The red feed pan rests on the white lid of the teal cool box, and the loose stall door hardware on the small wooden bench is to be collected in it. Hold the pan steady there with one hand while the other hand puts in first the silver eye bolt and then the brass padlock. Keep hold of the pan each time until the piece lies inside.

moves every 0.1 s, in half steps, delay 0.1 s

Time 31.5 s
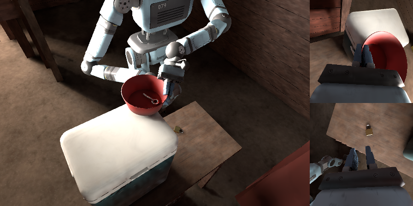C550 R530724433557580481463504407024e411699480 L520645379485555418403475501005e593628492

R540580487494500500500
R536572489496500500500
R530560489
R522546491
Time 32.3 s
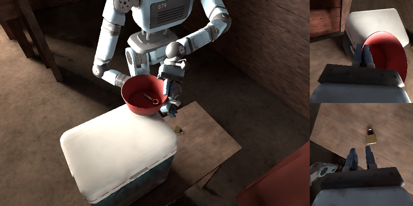C550 R542748429557579478464500407024e425707483 L520645379485555418403475501005e593628492

hold
hold
R510516486500500500540
R521532473500502500540
R527542463500502500540
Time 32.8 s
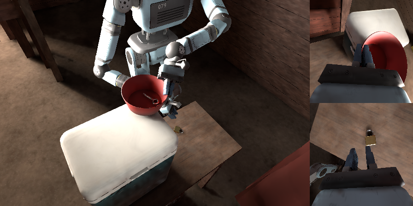C550 R544751426557579477463500407044e429707482 L520645379485555418403475501005e593628492

R531548459500502500531
R529550463
R525548469
R517542474
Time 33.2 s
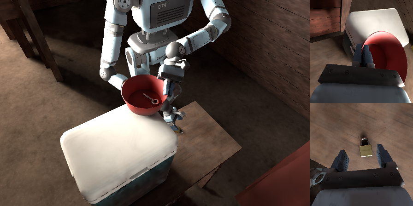C550 R550761418557579477462500407075e437709478 L520645379485556418403475501005e593628492

R512536482
R508528488
R504520494
hold
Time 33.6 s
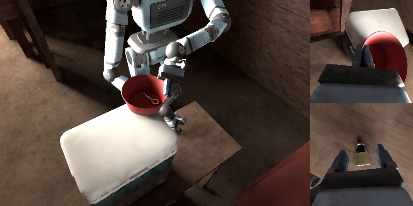C550 R552769415557579477462500407075e443709476 L520645379485556418403475501005e593628492

hold
R500500500
hold
R502500500500500500460
R502500500500500500460
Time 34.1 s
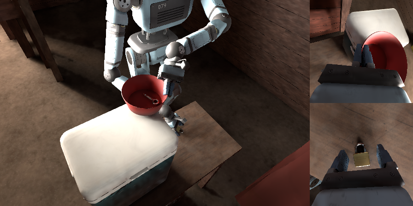C550 R553769415557579477462500407075e444709476 L520645379485555418403475501005e593628492

R500500500500500500460
R498500500500500500460
R500500500500500500490
R500500500500500500490
R500498500500500500490
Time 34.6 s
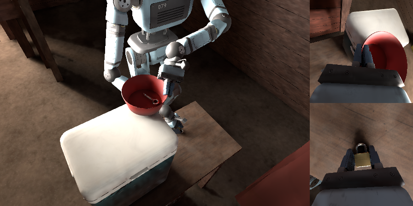C550 R553769415557579477462500407039e444709476 L520645379485555418403475501005e593628492

R498486500
R496470502
R490460504
R482454508
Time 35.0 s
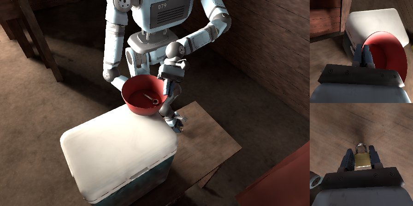C550 R552764415557579477462500408039e441708476 L520645379485555418403475501005e593628492

R472448511e462496511
R466446515e456494513
R466450513
R470458511
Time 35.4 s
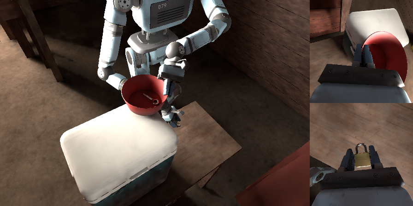C550 R545754418557579477462500407039e434707478 L520645379485555418403475501005e593628492

R482476508
hold
hold
hold
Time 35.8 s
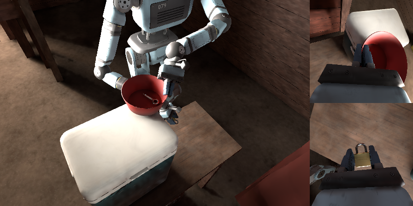C550 R542749419557579477462500407039e429706478 L520645379485556418403475501005e593628492

hold
R486474510500502500500
R472448517500502502500
R461432523
R457424523502502502500
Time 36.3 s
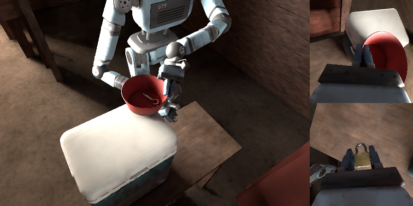C550 R538742421556579476461500408039e422704479 L520645379485555418403475501005e593628492

R453416523504502504500
R451412519504502504500
R452410517502502504500
R450410513502502504500 L500500500
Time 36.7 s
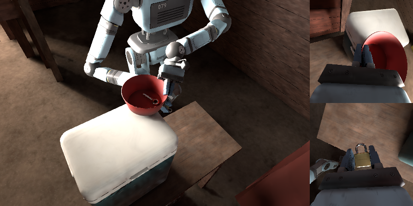C550 R529725426554581477460500408039e414699478 L520645379485555418403475501005e593628492

R450408509
R450408507502502504500
R452408505504502504500
R452406503504502504500
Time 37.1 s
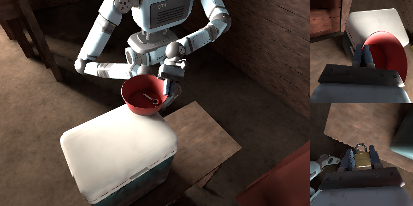C550 R518705428551583477458500409039e403691474 L520645379485555418403475501005e593628492

R450408499502502504500e467456475
R450408497502502504500
R450408495502506502500
R452406493502510502500
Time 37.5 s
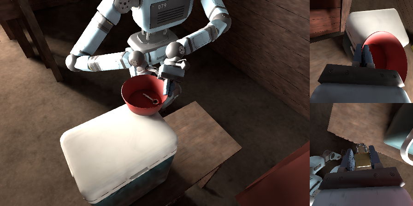C550 R505682428548585477456501410039e393678467 L520645379485555418403475501005e593628492

R452406491502514502500
R452406487502516502500
R452406483502516502500e489460474
R455406479500518502500
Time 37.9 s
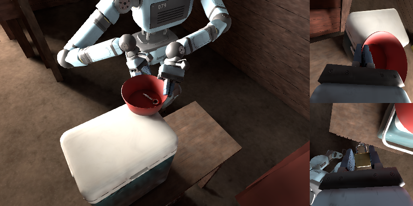C550 R496663427545585474448501414039e390670463 L520645379485555418403475501005e593628492

R457408473500518502500
R461406465502518502500
R469412453502516502500e487422458
R478420439500516502500e487412460
